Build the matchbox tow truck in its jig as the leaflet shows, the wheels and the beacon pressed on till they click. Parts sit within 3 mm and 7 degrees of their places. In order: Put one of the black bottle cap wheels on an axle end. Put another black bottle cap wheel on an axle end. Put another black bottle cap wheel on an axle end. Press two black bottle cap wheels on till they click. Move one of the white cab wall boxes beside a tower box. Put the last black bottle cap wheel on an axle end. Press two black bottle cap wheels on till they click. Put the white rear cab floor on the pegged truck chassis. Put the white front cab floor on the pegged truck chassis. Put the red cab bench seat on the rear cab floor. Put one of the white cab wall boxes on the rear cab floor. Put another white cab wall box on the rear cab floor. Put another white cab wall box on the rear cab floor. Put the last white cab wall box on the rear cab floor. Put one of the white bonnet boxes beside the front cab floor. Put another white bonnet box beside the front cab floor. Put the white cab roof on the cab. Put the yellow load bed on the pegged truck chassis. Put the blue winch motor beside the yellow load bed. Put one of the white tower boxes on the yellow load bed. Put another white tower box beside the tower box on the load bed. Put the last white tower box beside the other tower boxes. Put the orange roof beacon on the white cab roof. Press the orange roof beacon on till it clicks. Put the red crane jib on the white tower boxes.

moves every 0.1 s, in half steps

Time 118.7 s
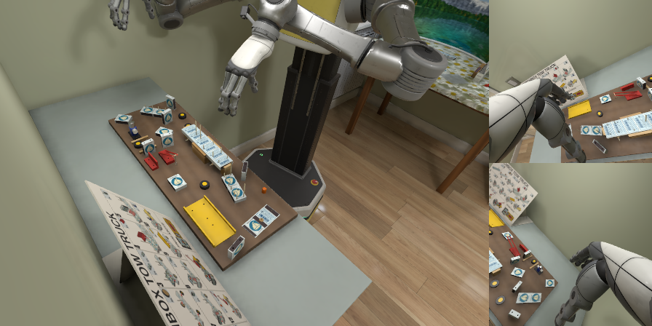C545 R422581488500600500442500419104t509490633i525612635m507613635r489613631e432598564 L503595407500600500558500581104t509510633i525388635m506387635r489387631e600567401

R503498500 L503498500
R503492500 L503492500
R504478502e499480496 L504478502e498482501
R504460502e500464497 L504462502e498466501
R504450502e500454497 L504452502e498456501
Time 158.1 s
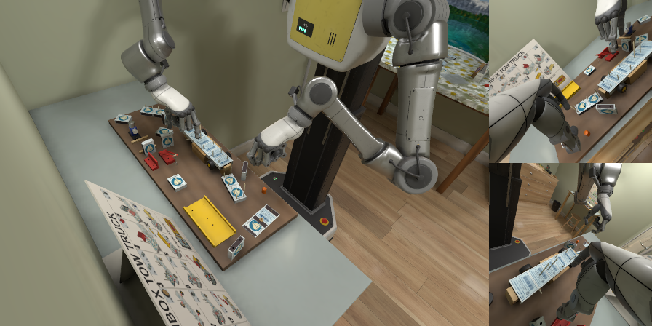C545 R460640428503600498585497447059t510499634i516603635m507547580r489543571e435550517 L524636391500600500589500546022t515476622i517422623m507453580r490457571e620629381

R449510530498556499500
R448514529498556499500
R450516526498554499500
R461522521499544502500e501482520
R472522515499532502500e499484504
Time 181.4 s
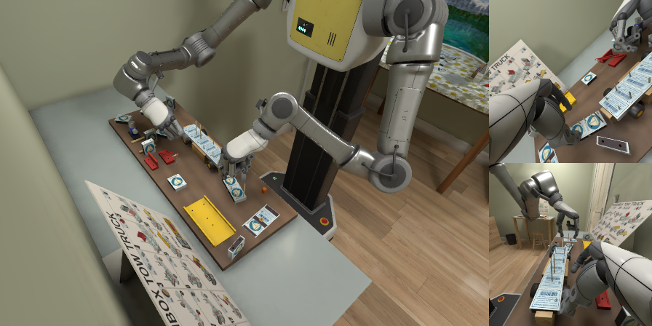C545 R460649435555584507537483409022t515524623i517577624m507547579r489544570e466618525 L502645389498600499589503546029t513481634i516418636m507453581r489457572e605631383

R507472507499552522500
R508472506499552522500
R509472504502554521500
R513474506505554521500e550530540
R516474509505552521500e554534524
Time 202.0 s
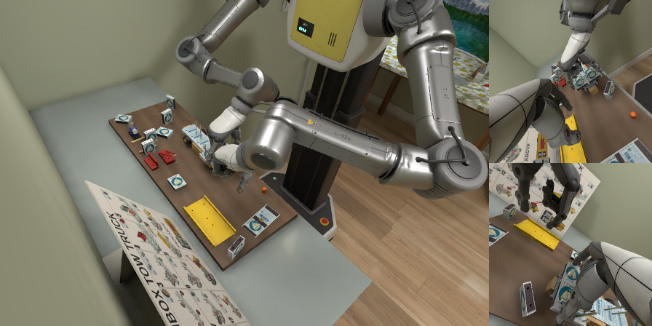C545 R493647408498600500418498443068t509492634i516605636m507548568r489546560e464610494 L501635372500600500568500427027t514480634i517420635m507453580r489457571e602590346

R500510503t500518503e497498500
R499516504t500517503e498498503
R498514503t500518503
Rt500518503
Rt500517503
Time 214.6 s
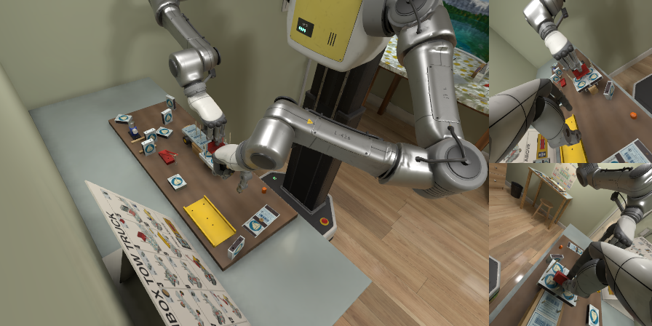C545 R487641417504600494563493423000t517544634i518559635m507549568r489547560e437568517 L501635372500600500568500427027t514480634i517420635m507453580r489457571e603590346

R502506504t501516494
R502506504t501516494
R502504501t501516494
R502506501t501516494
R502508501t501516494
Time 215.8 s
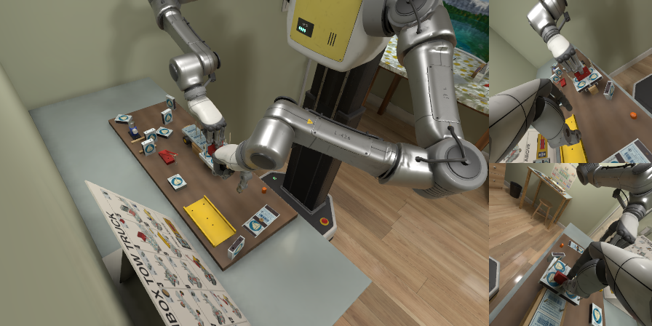C545 R487644417505600493562492422000t517543634i518559635m507549568r489547560e438570517 L501635372500600500568500427026t514479634i517420635m507453580r489457571e603590346

Rt500499500i500501500
R500498503 L500498503i500505500
Lt501497500i500505500
Rt500499500i500501500 Lt500497500
Rt500497500i500503500 L500498503t500497500
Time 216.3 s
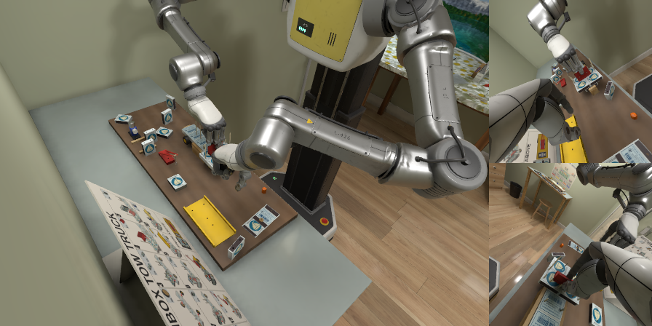C545 R487644417505600493562492422000t517541634i518561636m507549568r489547560e438570518 L500635372500600500568500427017t515473634i517428635m507453580r489457571e602590346

Rt499492499i499507499m500498503r500499503 Lt500497500
R503496502t498489500i498510500m500499504r500497506 Li500504499
R503486502t498488500i499512500m500499508r500497507 Lt500500501i499501500
R499472504t498489500i499512500m500500504r500498507 L499496504t500499500i500501500
R490454515502504501500t498489500i500511500m500498505 L486490517t501492498i501507498m500500499r500499499
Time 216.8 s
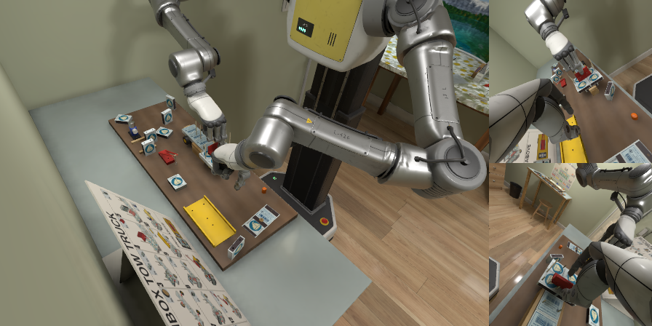C545 R486640417504600493562492422020t515526634i516577635m507548575r489543569e437569518 L500635373500600500568500427013t515471634i517429635m507453580r489457571e602590346

R480444528502510501500t499492500i500508500m500499504r500500503 L470486532t500499500i500499500m500500501r500500501
R461448548502514501500t499495500i500504500m500499504 L449486552m500500501r500500501
R445460567502518501500m500501503r500500501 L434490566502500501500
R438472576504520501500 L424496576
R437482578504520501500 L423500578
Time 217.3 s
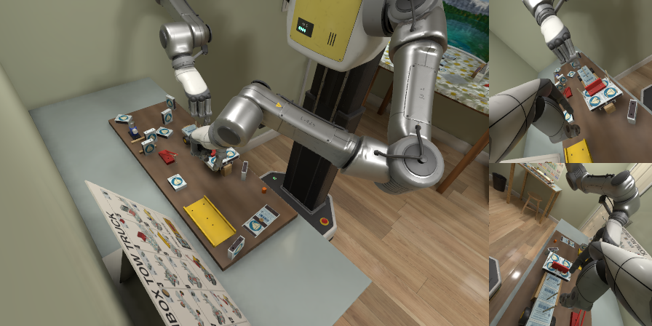C545 R473629433502600495549495413029t513520634i516583635m507547580r489543571e436558536 L484633388500600501568501427013t515470634i517429635m507453581r489457572e586593349

R437492578504520501500 L424500576
R437496578503520502500 L425502574499500504500
R438500576503520502500e519464573 L425504574
R437504575504520501500e521464564 L424506576502500504500
R437510575504520501500e523466561 L422508575
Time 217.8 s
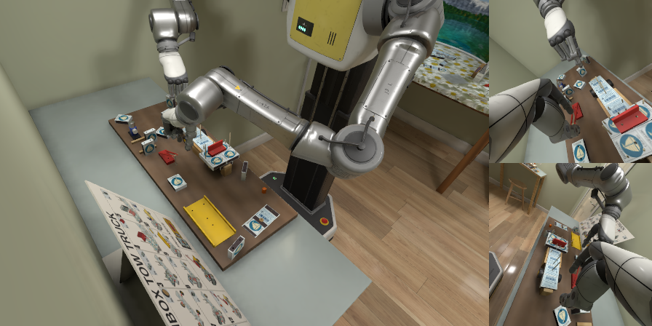C545 R456629453501600497532497405029t513520634i516583635m507547580r489543571e441548558 L463635408499600502568502426013t515470634i517428635m507453581r489457572e563596361

R438512574504520501500 L423512573
R443516570504520501500 L426512573
R449518562503516502500 L426512573499498504500
R461520548503512502500 L426516573501498506500
R474522533502510501500 L429518569
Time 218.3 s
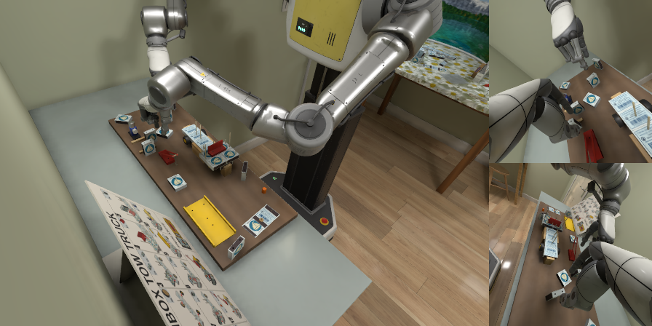C545 R441634470500600500518500402029t513520634i516583635m507547580r489543571e447543571 L442639428499600503568503427013t515470634i517428635m507453581r489457572e543596378

R488514516 L437522561
L447524551500500503500
L465524536
L481524521
L493514507
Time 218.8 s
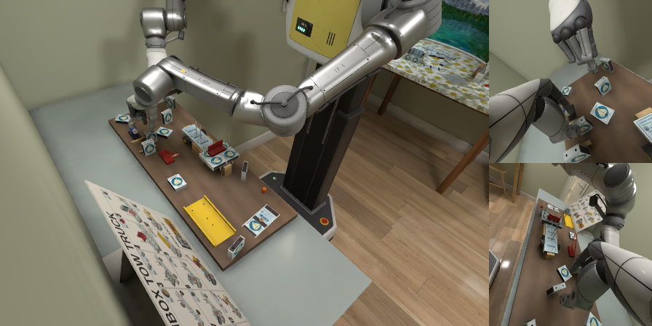C545 R440635471500600500516500401029t513520634i516583635m507547580r489543571e448543572 L430646439498600503568504427013t515470634i517428635m507453581r489457572e531594393

hold
hold
hold
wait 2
R506498499 L505498496
hold
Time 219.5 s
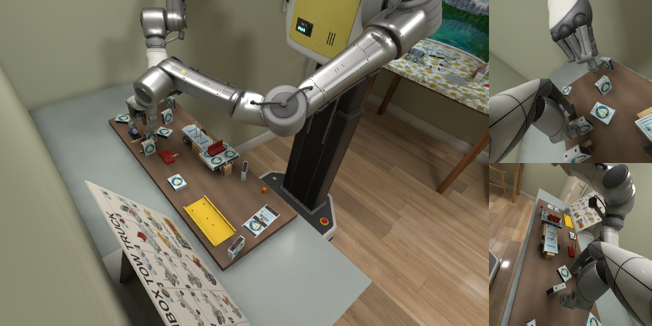C545 R440635471500600500516500401029t513520634i516583635m507547580r489543571e448543572 L430646439497600503568504427013t515470634i517428635m507453581r489457572e531595393

hold
hold
L503514502502498501500
L505530503
L506532502
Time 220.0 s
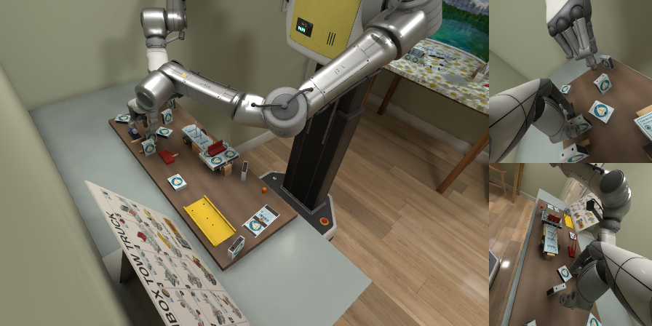C545 R440635471500600500516500401029t513520634i516583635m507547580r489543571e448543572 L430650439497600504569505427013t515470634i517428635m507453581r489457572e532596394

L504522501
L503510500
hold
hold
L503498502499500502500t501497500i500501500
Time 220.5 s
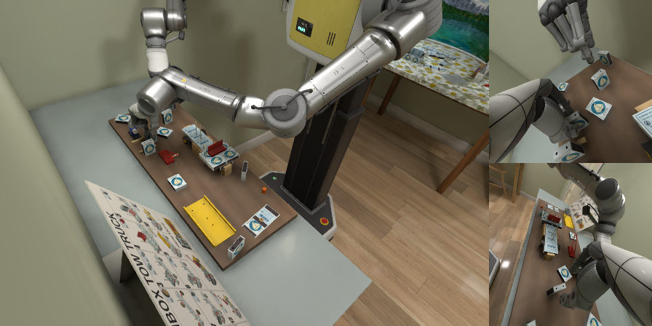C545 R440635471500600500516500401029t513520634i516583635m507547580r489543571e448543572 L430653439497600504569505427013t515470634i517428635m507453581r489457572e532598395

Lt501494500i500504500
hold
Lt501495500i500504500
Lt501495500i500505500
hold
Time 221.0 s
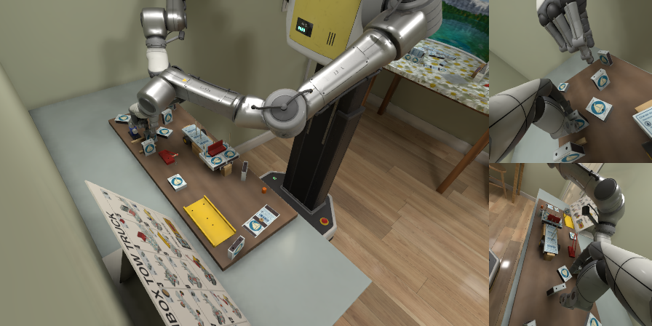C545 R440635471500600500516500401029t513520634i516583635m507547580r489543571e448543572 L430653439496600503569505427002t516462635i517434636m507453581r489457572e532598395

L503498500t501496500i501505500
Lt500496499i500504499m500500499
Lt501490496i502510496m500500497r500500497
Lt502484494i503515494m500500496
Lt502483494i503516494r500500497
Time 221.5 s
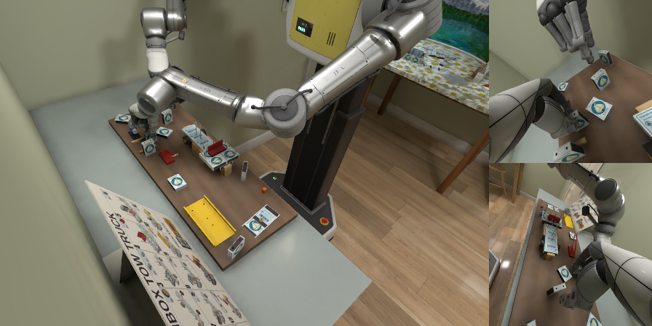C545 R440635471500600500516500401029t513520634i516583635m507547580r489543571e448543572 L430653439496600503569505427000t517461634i518436635m507453577r489457569e532598395

L504496501t501483494m500500497r500500497
R506498499 L507482500t502484494m500500497r500500497
L511464498t502484494m500500497r500500497
L525444493500502500500t502484494m500500497r500499497
L540430489t502484494m500500497r500499497
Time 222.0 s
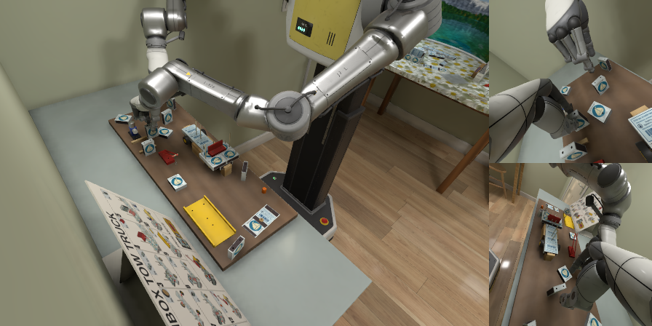C545 R440636471500600500516500401029t513520634i516583635m507547580r489543571e448543572 L434644438496600503568505427000t517460634i518436635m507453573r489456564e534597391

L558428485500504500500t502484494m500500497r500499497
L574432479t502484494m500500497r500499497
L585440477501504498500t502484494m500500497
R503498500 L592448474t502484495m500499497r500499499
L595458474501504498500t502484495r500498499
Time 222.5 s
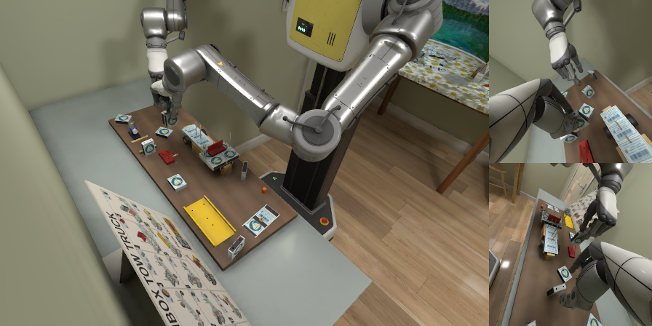C545 R441635471500600500516500401029t513520634i516583635m507547580r489543571e448543572 L454628432495600503566506425000t517460634i518436635m507452568r489454561e547598375

L597466474501504498500t502484494
L600474473t502484494
L601482471500504497500
L600494473
L595508474502504497500
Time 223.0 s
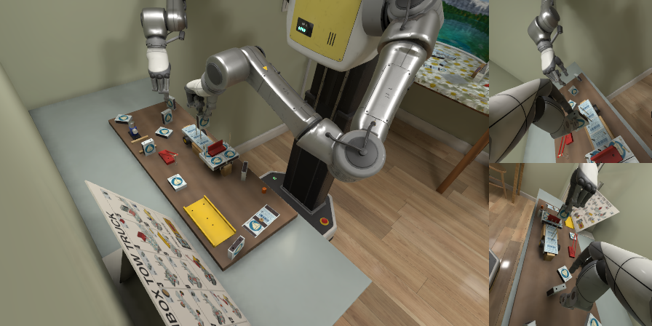C545 R441635471500600500516500401029t513520634i516583635m507547580r489543571e448543572 L480624425495600503564506423000t517460634i518436635m507451568r489453560e566600361

L576526480502504497500
L552540485
L527542492
L510534497
L503518500
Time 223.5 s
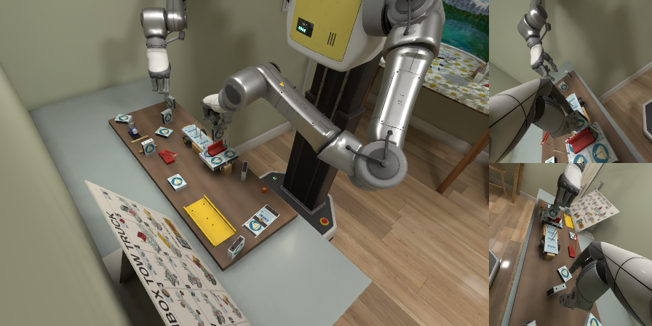C545 R440636471500600500516500401029t513520634i516583635m507547580r489543571e448543572 L489633423496600504563505423000t517460634i518436635m507451568r489453560e579605359

hold
hold
hold
L504500498502498501500
L506500495502496504500
L507500493504496505500
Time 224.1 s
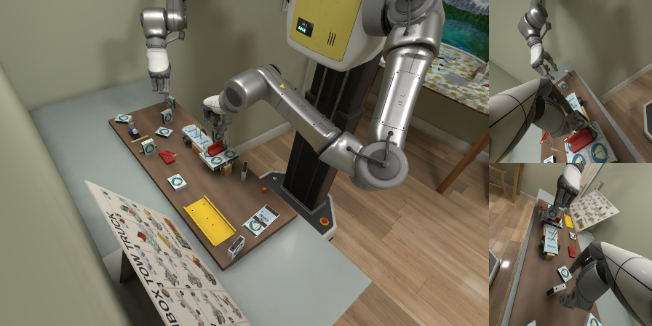C545 R440636471500600500516500401029t513520634i516583635m507547580r489543571e448543572 L489633422495600505564507424000t517460634i518436635m507451568r489453560e581606359

L506500495504496505500
L505502496
L503506500
L502506501
L502506501
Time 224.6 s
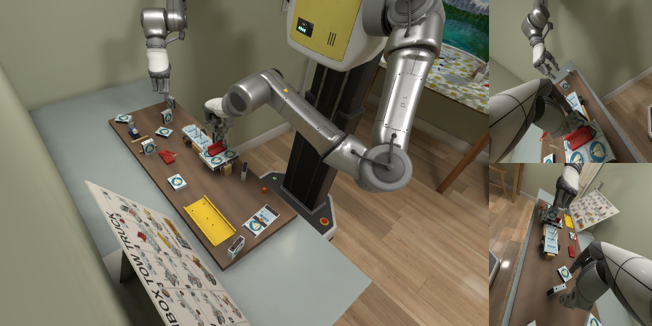C545 R440636471500600500516500401029t513520634i516583635m507547580r489543571e448543572 L489635422493600506565509425000t517460634i518436635m507451568r489453560e583607360

L504504501
L504506501
L503510500
L503514500
L503514500
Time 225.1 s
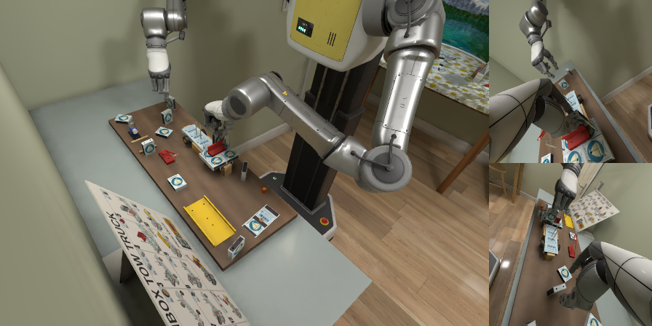C545 R441635471500600500516500401029t513520634i516583635m507547580r489543571e448543572 L489637422493600506565509425000t517460634i518436635m507451568r489453560e584608360

L503510500
L503506500
hold
hold
R501496496500518500500 L503498500t502488496i501512496
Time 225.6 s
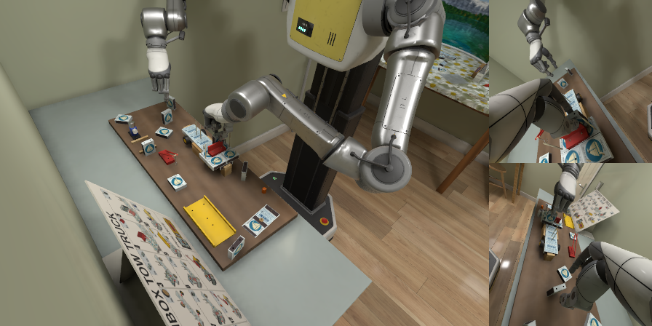C545 R441635471500600500516500401029t513520634i516583635m507547580r489543571e448543572 L489639422493600506565509425000t517460634i518436635m507451568r489453560e584609361

R499496492500536500500 Lt501496499i501504499
R500506490500546500500 Lt500501500i501500500
R501518491497548500500 L504498501i501499500
R502522494497550500500 Lt500501500i500499500
R502524494498552503500
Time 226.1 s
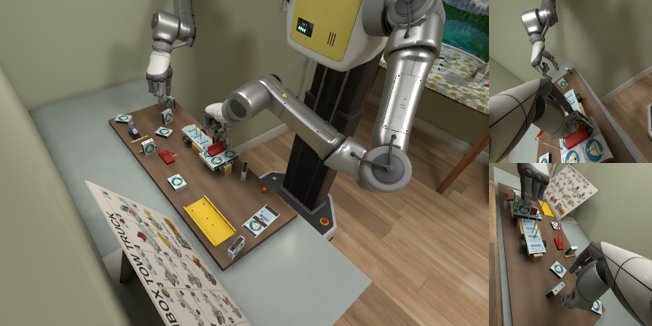C545 R440638469501600500477500403029t513520634i516583635m507547580r489543571e451555576 L489639422493600506565509425003t516462634i518434635m507451568r489453560e585609361

R502524494498552503500 Lt500502500i499498500
R502524497496550502500 L503496500t499508500i499494500m500501503r500502503
R501524498498542503500 L503486500i499494500m500501505r500503507
R503524500500534503500 L500472500t499505500i499496500m500501508r500503507
R503516500500520503500 L482460502i499500500m500501507r500501506
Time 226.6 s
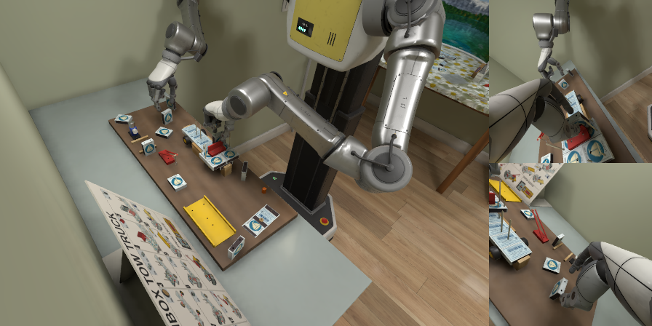C545 R439645468499600498440498420029t513520634i516583635m507547580r489543571e455573576 L489636422493600506565509425013t515470634i517428636m507453573r489456566e584608360

L456454503m499499504r500500504
L429466506498498499500i500501500m499500502r500500503
L410484510m500500502r500500502
L403500509498498499500m500500502
L401508508498498499500m500500502
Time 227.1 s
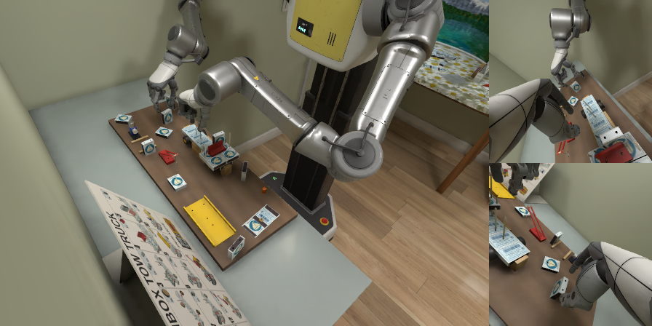C545 R439646468498600498437497422029t513520634i516583635m507547580r489543571e455575576 L469630423495600505566507425013t515470634i517428636m507453578r489456571e564601364

L401516508m500500502
L405524509497498500500
L408530508
L411534508499498502500
L424538507499498502500
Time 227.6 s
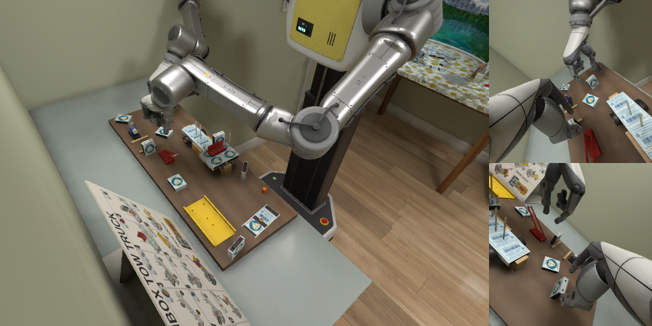C545 R439646468498600498437497422029t513520634i516583635m507547580r489543571e455575576 L443637426497600504567505426013t515470634i517428636m507453580r489456571e543596377

L440538504
L462536502499498502500
L480530501
L494518501
hold
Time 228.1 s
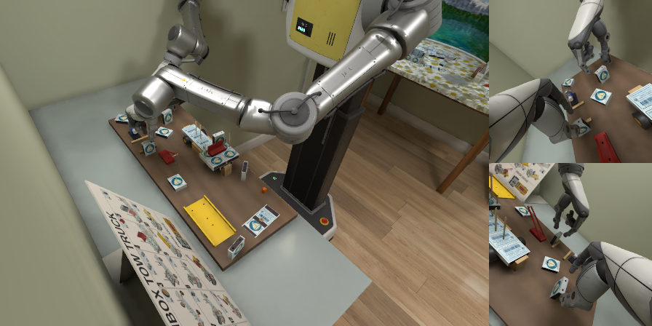C545 R439646468498600498437497422029t513520634i516583635m507547580r489543571e455575575 L433646427497600504568505426013t515470634i517428636m507453580r489456571e535594386

hold
L503498500
L503502500
L503516500499500502500
L501530498
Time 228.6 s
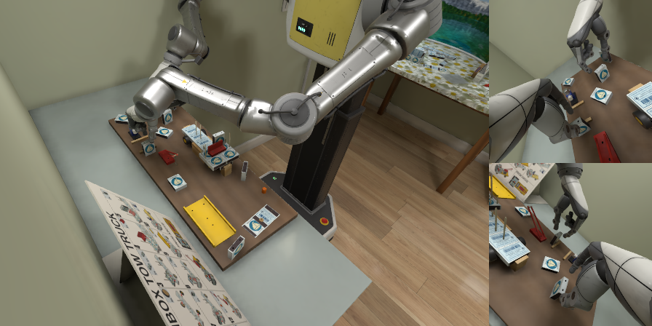C545 R439646468498600498437497422029t513520634i516583635m507547580r489543571e455575576 L433648427497600504568505427013t515470634i517428636m507453580r489456571e536595386

L501528498
L503522500
hold
L504502501
hold
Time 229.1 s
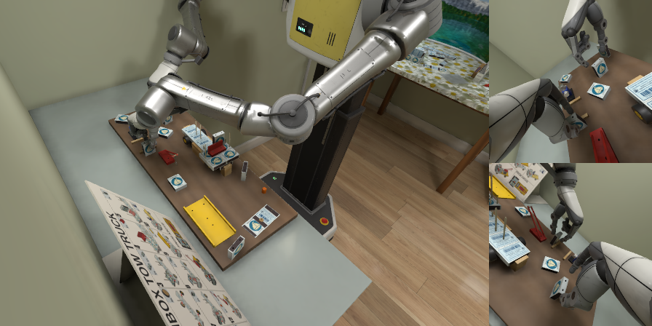C545 R439646468498600498437497422029t513520634i516583635m507547580r489543571e455575576 L433653427496600503568505427013t515470634i517428636m507453580r489456571e536597388

hold
Lt500498500i500502500
L504500501t501495500i500505500
Li500505500
Lt500496500i500506500
Lt501496500i501506500
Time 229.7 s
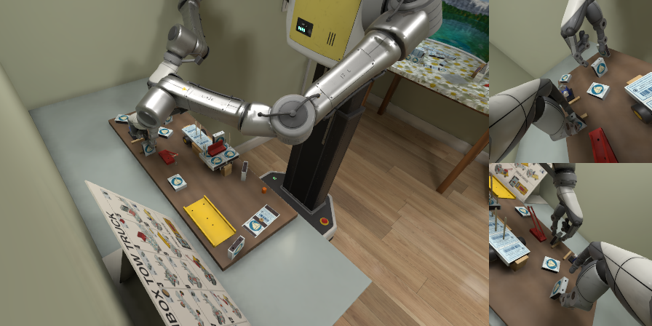C545 R439646468498600498437497422029t513520634i516583635m507547580r489543571e455575576 L433653427496600503568505427004t516465634i517435636m507453580r489456571e536597388

Lt501496500i501506500
Lt501496500i501506500
Lt501495499i501506498
Lt501488496i502512495m500500497r500500497
Lt502482493i503517492
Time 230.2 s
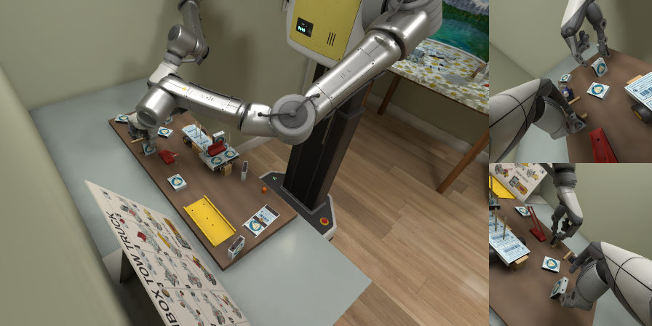C545 R439646468498600498437497422029t513520634i516583635m507547580r489543571e455575576 L433653427496600503568505427001t516463634i518438635m507453578r489456569e536597388

Lt502483494m500500496r500500497
L504494498t502482494i503517494m500500497r500500497
L506482499t502483494i502517494m500500497r500500497
L510466500t502483494m500500497r500500497
L521448498t502483494m500500497r500499497
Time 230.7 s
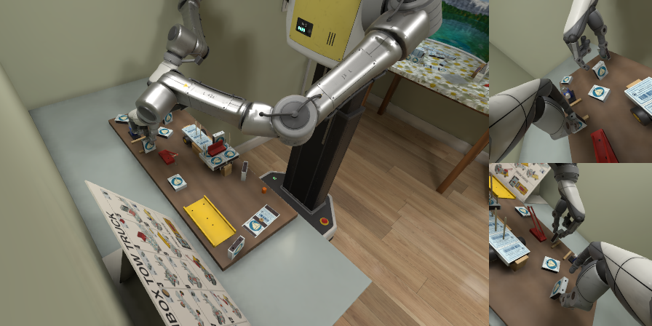C545 R439646468498600498438497422029t513520634i516583635m507547580r489543571e455575576 L434649426496600503568505427000t516462634i517439636m507453573r489456565e536597387

L536438494t502483494m500500497r500499497
R503498500500500500500 L557434489501502498500t502483494m500500497r500499497
L574438486501504498500t502483494m500500497
L583450483t502483494m500499497r500499498
L590460483501504498500t502483494
